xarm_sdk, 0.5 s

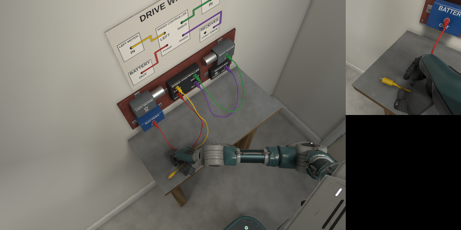R 480 46 28, -6 45 -89, 99 13 0, 11, tips 17 29 107, 17 66 108, 6 44 74, -10 40 66, -21 39 60. Base. Camera 180 146 1112, 42 -19 -89, -60 -79 -12
arm.set_servo_cartesian([480.4, 46.2, 28.1, -180.0, -27.0, 97.6])
arm.set_gripper_position(101)
arm.move_thumb(17.3, 28.5, 106.5)
arm.move_index(17.4, 65.9, 107.7)
arm.move_middle(6.5, 44.0, 73.7)
arm.move_ring(-10.0, 39.8, 66.4)
arm.move_little(-21.4, 39.3, 59.9)
base.move(0.0, 0.0, 0.0)

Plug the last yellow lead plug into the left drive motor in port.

arm.set_servo_cartesian([486.1, 62.3, 5.6, -180.1, -27.0, 96.7])
arm.set_gripper_position(102)
arm.move_thumb(17.5, 28.0, 106.6)
arm.move_index(17.7, 66.2, 107.8)
arm.move_middle(6.5, 44.0, 73.8)
arm.move_ring(-10.1, 39.8, 66.4)
arm.move_little(-20.9, 39.3, 59.5)
base.move(0.0, 0.1, 0.0)
